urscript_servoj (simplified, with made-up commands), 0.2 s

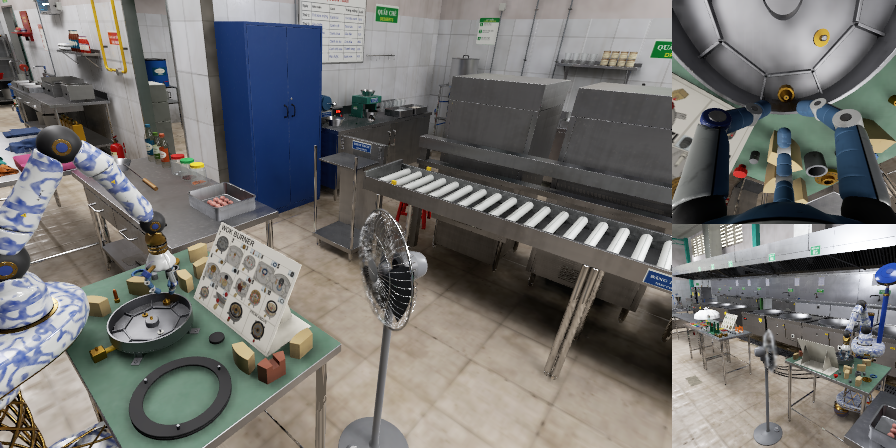R joints 22 28 -4 125 5 27 -110, 394 -166 89, 1 0 -100, 19 98 0, 34, tips 0 -26 146, 22 13 147, -21 13 146. Torso joints 593. Base. Camera -374 -1114 880, 83 35 -44, 40 -92 3
servoj([0.3920, 0.4961, -0.0781, 2.1744, 0.0786, 0.4663, -1.9146])
rq_move(193)
set_thumb([0.000, -0.026, 0.146])
set_index([0.022, 0.013, 0.147])
set_middle([-0.021, 0.013, 0.146])
set_torso([0.593])
set_base([0.000, 0.000, 0.0000])

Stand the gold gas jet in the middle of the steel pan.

servoj([0.3939, 0.4933, -0.0672, 2.1809, 0.0675, 0.4621, -1.9360])
rq_move(189)
set_index([0.023, 0.013, 0.147])
set_middle([-0.022, 0.013, 0.146])
